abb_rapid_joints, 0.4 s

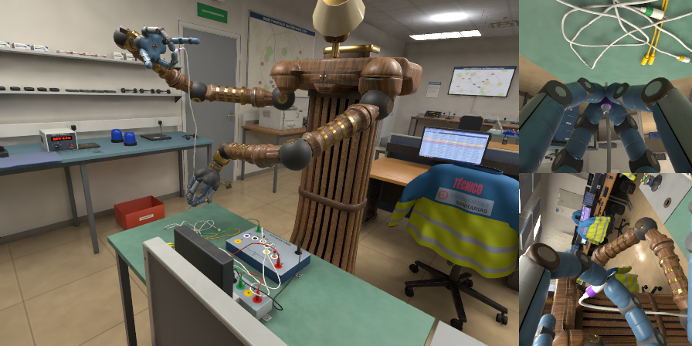R joints 55 88 -57 70 158 -99 146, 667 -297 767, -24 95 -19, -40 -28 -88, 4, tips 0 -11 162, 124 0 174, 0 12 162, -116 0 177. L joints -5 70 -99 93 34 -77 37, 603 -311 152, 52 -22 -82, -23 90 -38, 6, tips 0 14 178, 13 0 178, 0 -11 178, -12 0 177. Torso joints 399. Base. Camera 1219 665 661, -70 -65 -30, -69 72 5
T_ROB_R: MoveAbsJ [55.0,88.2,-56.5,70.1,157.6,-98.8,146.3], vmax, fine, tool0;
T_ROB_R: g_MoveTo 3.6;
T_ROB_R: Set_thumb [0.0,-11.1,161.6];
T_ROB_R: Set_index [123.6,0.0,174.4];
T_ROB_R: Set_middle [0.0,12.1,161.8];
T_ROB_R: Set_ring [-115.7,0.1,176.8];
T_ROB_L: MoveAbsJ [-5.5,69.8,-99.1,92.8,34.2,-77.4,37.2], vmax, fine, tool0;
T_ROB_L: g_MoveTo 5.5;
T_ROB_L: Set_thumb [0.0,14.4,178.0];
T_ROB_L: Set_index [13.4,-0.5,178.2];
T_ROB_L: Set_middle [0.4,-10.7,178.2];
T_ROB_L: Set_ring [-11.8,0.0,177.3];
Set_torso [399.1];
Set_base [0.0,0.0,0.0];

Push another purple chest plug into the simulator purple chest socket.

T_ROB_R: g_MoveTo 0.0;
T_ROB_R: Set_thumb [0.0,2.9,149.5];
T_ROB_R: Set_index [129.2,0.0,170.6];
T_ROB_R: Set_middle [-1.5,-10.0,143.6];
T_ROB_R: Set_ring [-115.8,0.1,176.8];
T_ROB_L: MoveAbsJ [-5.4,69.9,-99.0,93.0,34.2,-77.5,37.2], vmax, fine, tool0;
T_ROB_L: g_MoveTo 0.0;
T_ROB_L: Set_thumb [0.0,-8.7,162.1];
T_ROB_L: Set_index [-20.1,-0.1,153.2];
T_ROB_L: Set_middle [0.1,22.7,152.6];
T_ROB_L: Set_ring [19.8,0.1,153.5];
